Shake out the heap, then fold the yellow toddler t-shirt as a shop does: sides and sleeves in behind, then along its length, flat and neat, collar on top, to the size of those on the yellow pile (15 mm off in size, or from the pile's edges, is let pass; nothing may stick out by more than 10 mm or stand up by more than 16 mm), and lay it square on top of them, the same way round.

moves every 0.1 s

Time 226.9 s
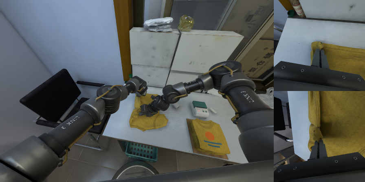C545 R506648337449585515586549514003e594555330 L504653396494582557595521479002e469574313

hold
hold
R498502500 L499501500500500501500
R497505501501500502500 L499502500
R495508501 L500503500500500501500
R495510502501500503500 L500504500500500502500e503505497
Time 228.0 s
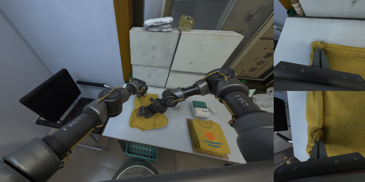C545 R502654339444581517583554515003e594563329 L503655396491581557595525479002e471576311

L500500500
hold
hold
hold
R500500500500500499510 L500500500500500500510
R500500500500500500505 L500500500500500501506e500501499
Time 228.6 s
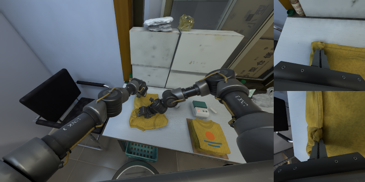C545 R502654339443581517582555515006e594563329 L503655396491581558595525479002e471576312

R500499500500500500507 L500500500500500501510e498502500
R501499500 L500500500e496501501
R502499500500500500511 L500500500500500500512e497502501
R502498499 L500499500e497501501
R502499499500500500507 L500500499499500500507e496502501
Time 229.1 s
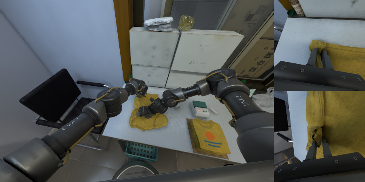C545 R503654339443581517582555515019e595563329 L504655396491581558594525479019e470577312

R502498499
R504497499499500499500 L500498500500500499500
R506494499499500498500 L500494500500500497500
R508490499498501497500 L500490500499500496500
R509487497498502496500e498481502 L500487499499500495500
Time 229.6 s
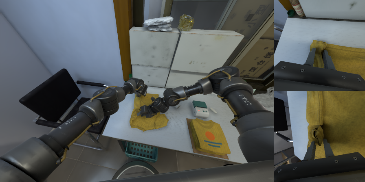C545 R505651338445582516584553514026e596559329 L503653396493582557595522479026e465577314

R509485497498503495504 L500485498499500495504
R510484497498503494500 L499483499499500495500
R509482497497503494505 L498482499499500494505
R509479497496504493500 L497480500498500494500
R508477497495505492500 L493477500498500495500
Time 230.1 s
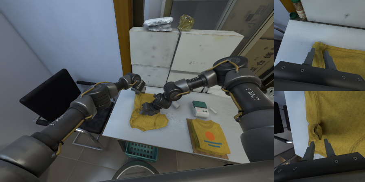C545 R510643337454588515589545506031e595548330 L503644395501583555597513479031e455574318

R508474497495506491500 L491474500498500495500
R509472497495507490503 L490474499498500494503
R509473497496506490500e480461500 L490475500498500495500
R508476498496506491500e481466499 L491478500498500496500
R506480498496505492500 L493482500499500496500
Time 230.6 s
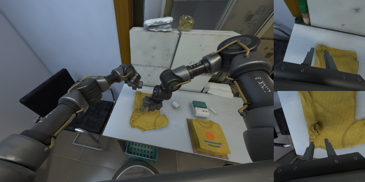C545 R515630336470595512595531494034e587530330 L499632396508585553598504479034e444569321

R504487498497504494500 L496488500499500497500
hold
hold
L501500500
hold
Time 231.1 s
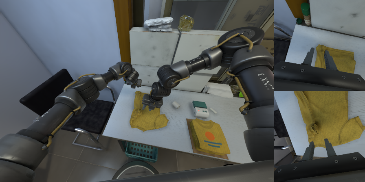C545 R516627335476596511596525489034e584526330 L497629396510585552598501479034e442567321

R500499500499500500506 L500499499500499499500
R501500500498503501500 L499500496498496498500
R503500500498508503511 L498501494496493497500
R505501499497511504500 L498501491495490496500
R507501499496513505505 L498500488494488494503
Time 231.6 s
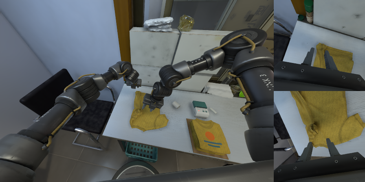C545 R517627335474596510594528480045e587527330 L497629393509587549599497487034e442568321

R507501498495514505500 L497500485493486494500
R508501499495515505505 L496500484493485493503
R508501499494516505500 L496500483492484493500
R509502499494518506505 L495500482492484493500
R509502499494518506500e519508494 L497500481491484493500
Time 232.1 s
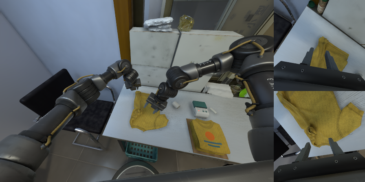C545 R521628335467594509582533453060e597532327 L495629386508591540598485514038e441570321

R510502499494518506505e519506493 L497500480491483492500e495495502
R509502500494518506500 L497500481491483492500e493493502
R507502500494518506505 L495500481492483493503e491491503
R506502500495517506500 L496500481491483493500e490490502
R504503500495516506503 L497500482491484493500e491487503
